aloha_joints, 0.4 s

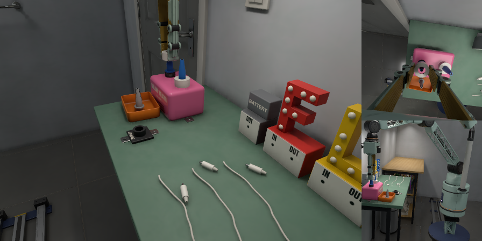R joints -40 45 63 0 73 -140, 753 617 178, -1 0 -100, 1 -100 0, 44. Torso joints 11. Camera 469 -69 369, 36 78 -51, 90 -43 -1
[-0.706, 0.786, 1.093, 0.002, 1.270, -2.443, 0.25, 0.011]

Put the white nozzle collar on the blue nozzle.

[-0.706, 0.801, 1.145, 0.002, 1.199, -2.443, 0.21, 0.011]
